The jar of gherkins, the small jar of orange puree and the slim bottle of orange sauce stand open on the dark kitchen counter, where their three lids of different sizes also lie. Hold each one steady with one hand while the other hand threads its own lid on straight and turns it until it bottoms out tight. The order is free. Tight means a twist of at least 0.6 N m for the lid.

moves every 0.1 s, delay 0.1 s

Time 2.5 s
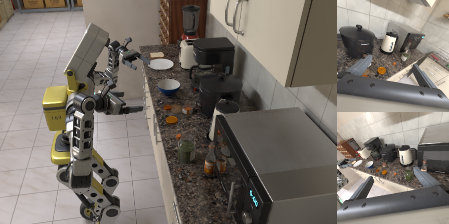C534 R467660510565536567569510428110e421709456 L467684641578527443444489418110e407734699

hold
R501502502499499499500
R501506504498497498500
R503513509497495497500
R505521515495491495500
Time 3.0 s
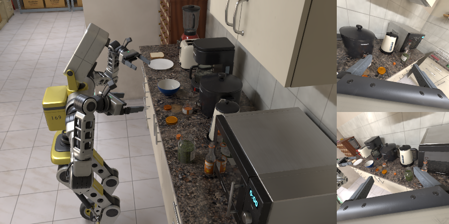C534 R467663512563536568572506431110e422712457 L467684641578527443444489418110e407734699

R508529521492488492500
R509536526491485489496
R510540530490483488500
R511542533490483488500
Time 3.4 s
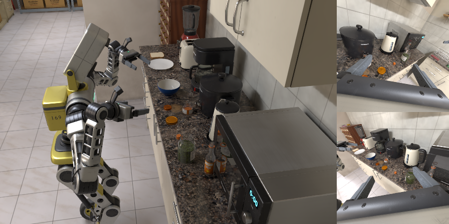C534 R471677523553537576584486448106e424724461 L467684641578527444444489418110e407734699

R512541535489484488500
R512540536489484489500
R513539537488485490500 L499501499500501501500
R513538538488486490497 L498503497499501502500
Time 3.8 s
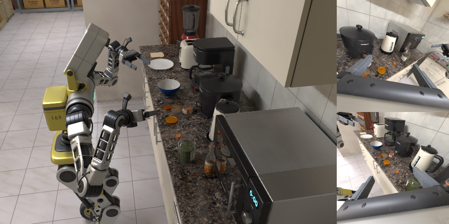C534 R477695539541543581590464473106e425731464 L467684641578528443444489418110e407734699

R513534537488487491500e505480493 L497506494499502504500
R513529533488489494500e511470491 L495509490498504506500
R512527530489491495500e522483502 L494511488498505508500
R513526531489492496500e536503518 L493514485497506510500
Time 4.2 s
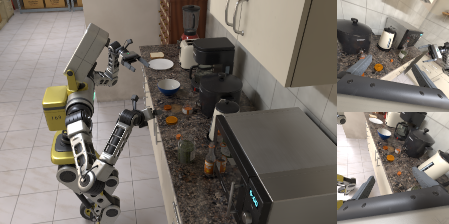C534 R482709554532553579588452497103e431723463 L465688637572532439441482421110e407734699

R514526533488491496497e544510529 L491517481497507512500
R515527536485491497500e548509537 L489521477496508514500
R516528540483491498500 L488525472495509516500
R517527542482491499500 L489529467495510516500
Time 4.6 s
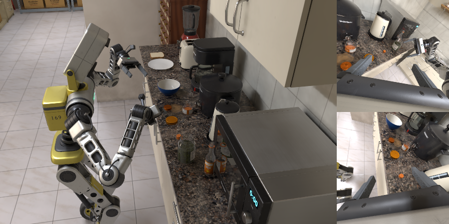C534 R488721570523567570584450520100e451727479 L460697627557542429438465430110e408735697

R517527543481491500500 L491533463495511515500
R518525543480492501500 L495534461496509511500
R518523543479493502497 L499534461497507507500
R518522542478493502500 L505534462499505502500
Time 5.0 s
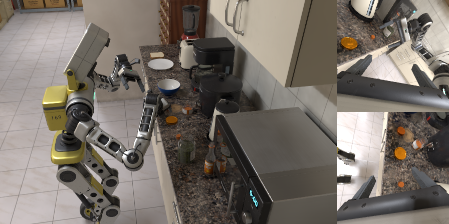C534 R494731587515583553581459542100e465726497 L458709613540546421437451440110e410741693

R518521542478494503500 L511534463501503498500e506523476
R518519541478495504500 L515532465502501493500e505523474
R517516539478496504500 L519530467503498489500
R515513535480497504500 L524529468505496486500
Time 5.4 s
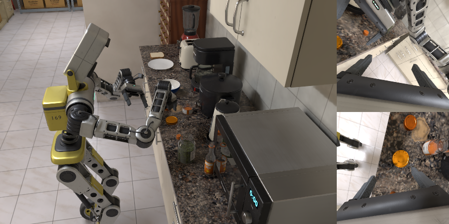C534 R501740605506597524577480561097e475717525 L463724597539545420432455442110e413750683

R513510529484498503500 L528528469506495483500
R510507520488499502500 L530526471507494481500
R507504512492499501500 L529523475507493480500
R505502506496500501500 L526519479507493481500
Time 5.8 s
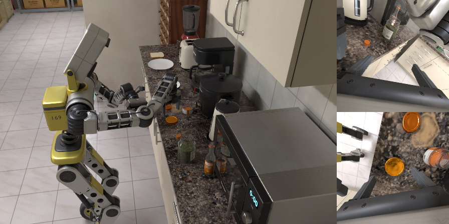C534 R505744617500600502575498567097e473706551 L474736583555540427428478434110e413758671

L522515484506494484500
L516511489504496488500
L510507494503497492500
R500500501 L505504497502498496500
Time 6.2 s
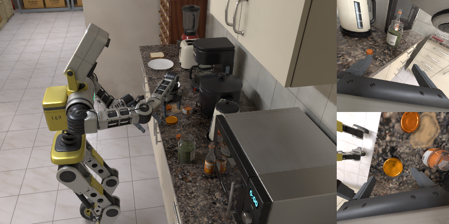C534 R506744618500600500575500567097e472705556 L483742577568532434431499428110e411764662

hold
L501500500
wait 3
R500504499
R500509499
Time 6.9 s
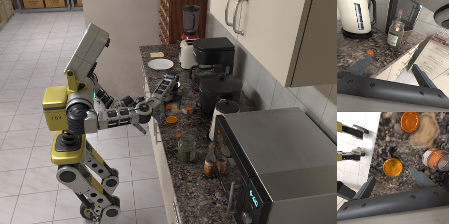C534 R506745618500600500575500566097e472705556 L483742576569532435431500427110e411764661

R501517499
R501524498
R500527498
R500524499
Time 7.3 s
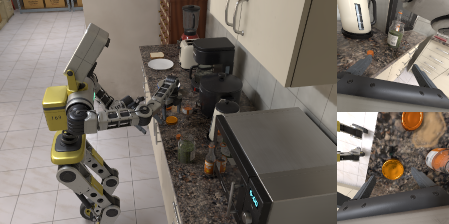C534 R507753617500600500575500566097e472710555 L483742576569532435431500427110e411764661

R500518501499500499500
R500512500
hold
R500501500
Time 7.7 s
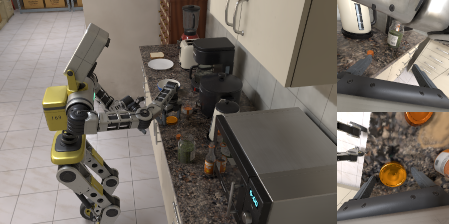C534 R507760617501600499575500566097e471712555 L483742576569532435431500427110e411764661

hold
R500500500500500500460
R500500500500500500460
R500500500500500500460
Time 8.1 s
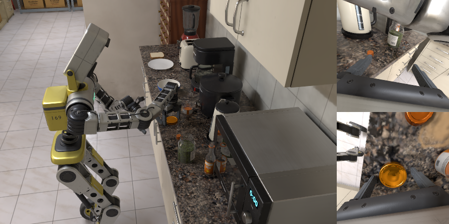C534 R507760617501600499575500566070e471712555 L483742576569532435431500427110e411764661

R500500500500500500490
R500500500500500500490
R500500500500500500490
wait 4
R500496500
R500490499
R501482496499498501500 L502500498499501501500
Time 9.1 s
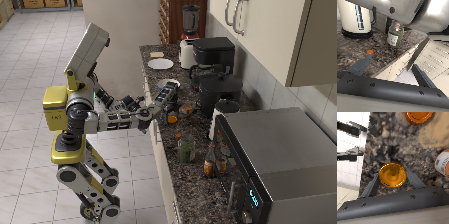C534 R507759617501600499575500566070e471711554 L483742576569532435431500427110e411764661

R502476490498496502500 L504501496497502502500
R504473476495491504500 L508502492495503503500
R507473462492486506500 L511503488493504504500
R509474454490483508500e507475484 L518503481491506505500
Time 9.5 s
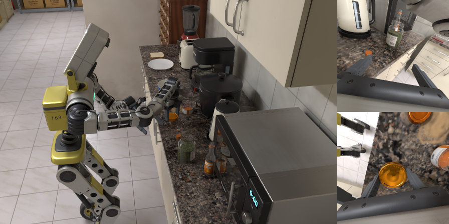C534 R508748610497600494568506573070e474705551 L486743574566530431429494430110e413763660

R509474452490482509500e506470482 L524503475490507506500e511497495
R509473452492482509500e505469480 L529502470e526492479
R509474451493483509500e503470479 L533500468
R510475451496482508500e502470475 L533498470505497498500
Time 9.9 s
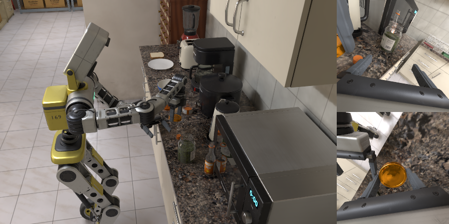C534 R512737589488597479544524587070e476692542 L497744562559526423425482436110e424760652

R510475453499482506500e500470469 L529497474509494495500
R510477453503482504500e498471463 L522497480510494494500
R510478454506481503500e494472458 L516497486508494494500
R511479454510481500500e491476451 L510497492506495496500
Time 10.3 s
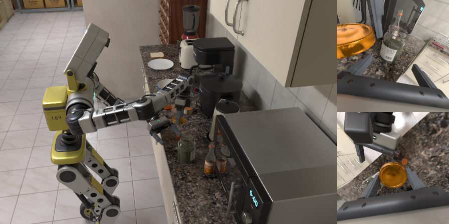C534 R516727568487596476517526595070e475679526 L508743552566531431429494430110e431756639

R511479455512481498500 L505498495504497498500
R511480456513481496500 L503499498502499499500
R511483460513482495500
R510492465510486495500
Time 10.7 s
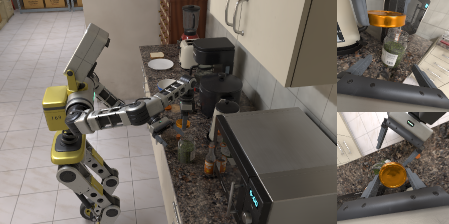C534 R520719551494599489492510599070e471676509 L511742550569532435431500427110e432756637

R507502472506491497500
R504507483503496499500
R503508491501499499500
hold
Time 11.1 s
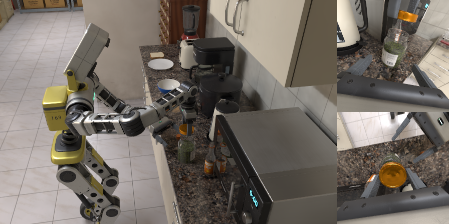C534 R523718539500600500478500598070e467678497 L511742550569532435431500427110e432756637

R500502499
hold
hold
L502502497
L506503494500500500495
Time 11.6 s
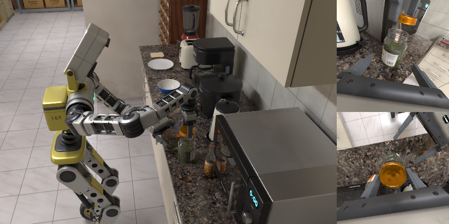C534 R524719538501600500478500598070e467679496 L511742550569532435431500427110e432756636

L511505489
L516508484500500500493
L520510480
L523511478
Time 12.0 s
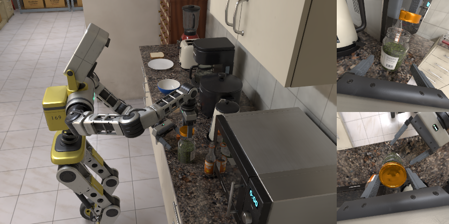C534 R524719538501600500478500598070e467679496 L516745545569532435431500427101e435752630

L521510480
L517508484
L512505489
L508504493
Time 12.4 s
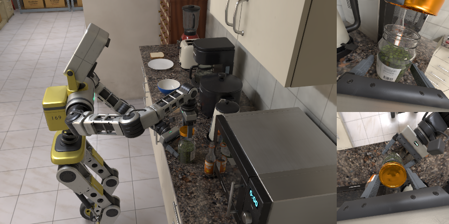C534 R524719538501600500478500598070e467679496 L524749538569532435431500427101e438748624

L504501497
L501500499
hold
L500500500500500500460
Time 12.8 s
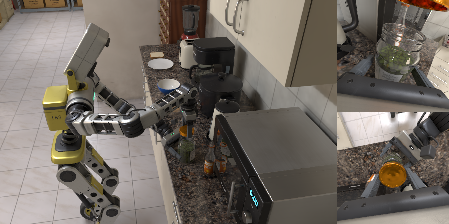C534 R524719538501600500478500598070e467679496 L526750536569532435431500427101e439746622

L500500500500500500460
L500500500500500500460
L500500500500500500490
L500500500500500500490
L500500500500500500490
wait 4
R500503500
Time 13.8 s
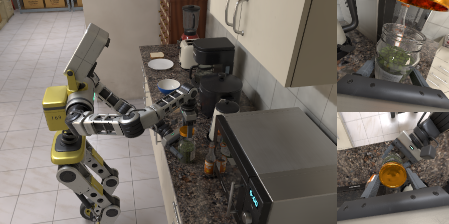C534 R524719538501600500478500598070e467679496 L526750536569532435431500427083e439746622

R500507500
R500513499
R500516499500499501500
R499516500
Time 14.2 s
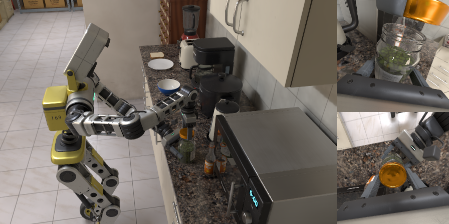C534 R524724538500600500477500597070e467681495 L526750536569532435431500427083e439746622

R500514500500500500500
R500510500
R500510499
R500510499
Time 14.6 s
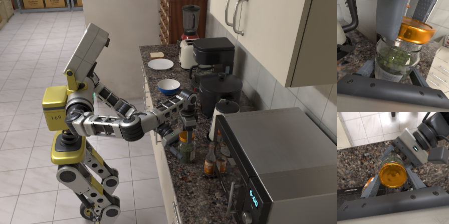C534 R524727538501600499477501597070e467682494 L526750536569532435431500427083e439746622

hold
hold
R500506500
R500503500
R501502500
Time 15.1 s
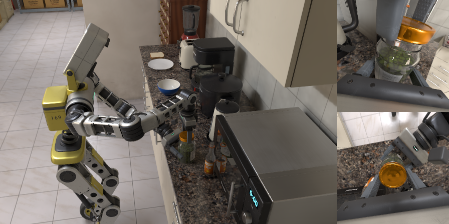C534 R524727538501600499477501597070e467682494 L526750536569532435431500427083e439746622

hold
hold
R500503501
R499503501
R498503501
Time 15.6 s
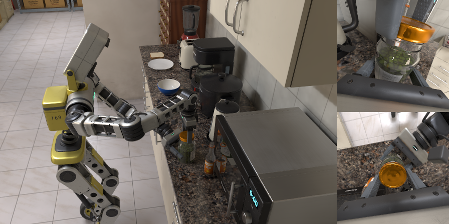C534 R524727538500600499478501597070e467682495 L526750536569532435431500427083e439746622

R498503500
R498502499
R499502499
R500503498
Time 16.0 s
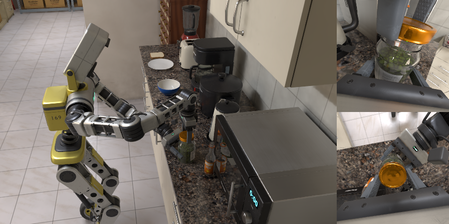C534 R523727538500600500477500597070e467682494 L526750536569532435431500427083e439746622

R501503498
R502503499
R501503500
hold
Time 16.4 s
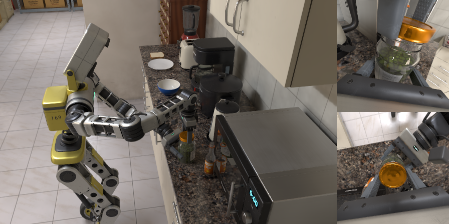C534 R524727538500600500477500597070e467682494 L526750536569532435431500427083e439746622

R499502500
R499503500
R499504501
R499504501
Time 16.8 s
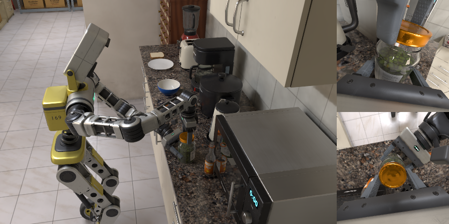C534 R524728538500600500477500597070e467683494 L526750536569532435431500427083e439746622

R499503501
hold
hold
R499503501501516500500
R499503501501532500500e499497499
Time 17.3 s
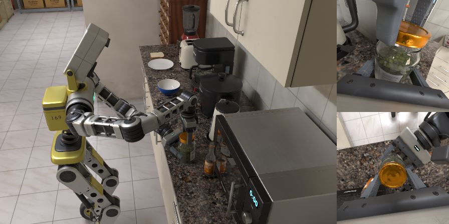C534 R524729538500600500486500599070e467683494 L526750536569532435431500427083e439746622

R499503501501544500500
R500503502500552500500
R500503502500555500500
R500503502501555500500
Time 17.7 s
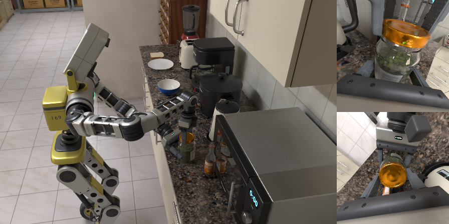C534 R524729538500600500555500583070e467681494 L526750536569531435431500427083e439746622

R500503502501556500500e499496500
R501503502500556500500
R501503502500556500500
R501502502500556500500
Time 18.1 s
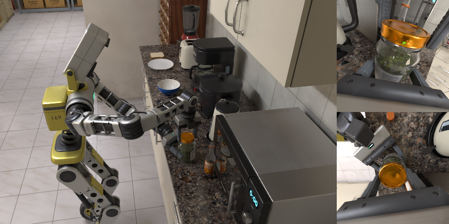C534 R524729538500600500599500516070e467680495 L526750536569532435431499427083e439746622

R501502502500555499500
R501502502500555499500e500494502
R502502501500556500500
R502502501500556500500
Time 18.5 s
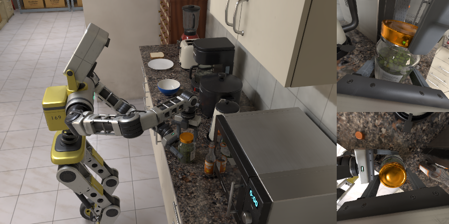C534 R524729538500600500579500439070e466678495 L526750536569532435431499427083e439746622

R502502501500556500500
R502502500499556500500
R502502500499556500500e499494503
R501501500500556500500
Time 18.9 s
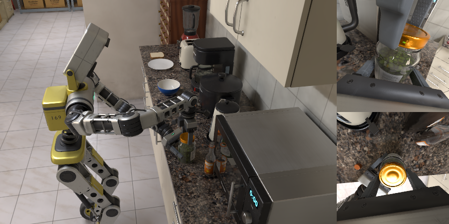C534 R524729538500600500519500402070e466677495 L526750536569532435431499427083e439746622

R501501499500556500500
R501501499499556500500
R501501499499556500500
R501501499500556500500e499493503
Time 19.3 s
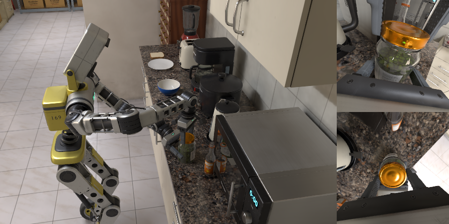C534 R524729538500600500441500420070e466675495 L526750536569532435431499427083e439746622

R500501499500556500500
R500501499500555501500
R500500499500548501500
R500500499500539501500
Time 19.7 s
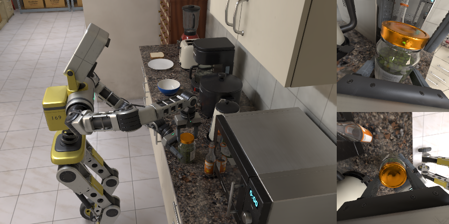C534 R524729538500600500401500484070e465673496 L526750535567532433430500429083e440746623

R500500499500525501500
L501500501500496500490
L502500501500496500490
L502500501500496500490
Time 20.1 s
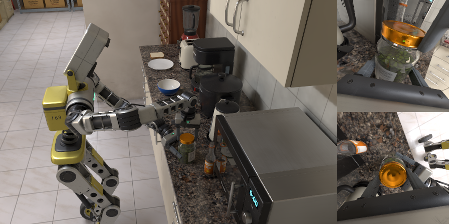C534 R524729537500600499400500508070e465672496 L526750535567532433429500430080e440746624

hold
hold
R499500501501505500517 L503500501500495500526
hold
